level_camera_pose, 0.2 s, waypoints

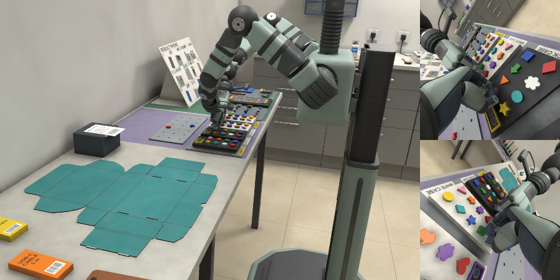R 70 526 1588, -1 100 -2, -28 -2 -96, 0, tips 14 34 90, 17 42 91, 6 37 56, -8 35 50. L 47 534 1496, 1 100 1, -28 1 -96, 0, tips 14 -33 90, 16 -42 90, 5 -37 56, -8 -35 50. Base. Camera 557, 1 36 93, 100 -4 0
R518632647499600498472498404000t500500500i500500500m500500500r500500500 L512633624501600501472501404000t500500500i500500500m500500500r500500500 B500500500

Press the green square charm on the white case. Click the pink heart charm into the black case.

R518627647499600498472498404001t501504498i500496498m500500498r500500498 L512637624501600500473500404000t501497499i500502499
